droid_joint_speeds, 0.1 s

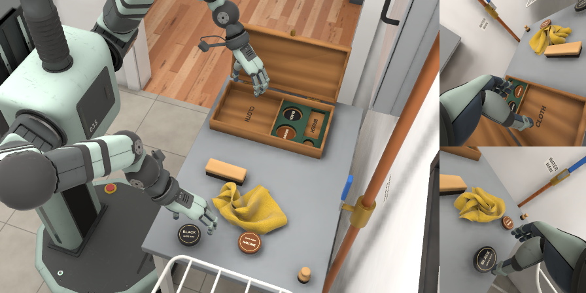R joints 142 33 47 138 53 16 -1, 429 -147 96, 0 -1 -100, 99 11 0, 73, tips 13 -2 105, 18 83 106, 3 85 105, -10 85 102. L joints 153 -12 -46 129 -59 -6 -36, 427 264 146, 0 0 -100, -91 42 0, 66, tips 13 0 104, 18 -79 105, 3 -78 105, -10 -79 102. Torso joints 590. Base. Camera 659 -640 1049, -20 59 -78, 94 33 1

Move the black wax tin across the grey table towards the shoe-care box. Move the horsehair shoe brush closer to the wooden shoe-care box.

[-0.28, 0.14, 0.04, 0.06, 0.06, 0.25, -0.23, 0.06, 0.000, 0.000, 0.000, 0.000, 0.000, 0.000, 0.000, 0.000, 0.000, 0.000, 0.000, 0.000, -0.19, -0.08, 0.42, -0.13, -0.24, -0.07, -0.53, 0.39, 0.000, -0.110, 0.001, 0.000, 0.060, 0.010, 0.000, 0.033, 0.000, 0.000, 0.000, 0.000, -0.002, 0.000, 0.000, 0.00]
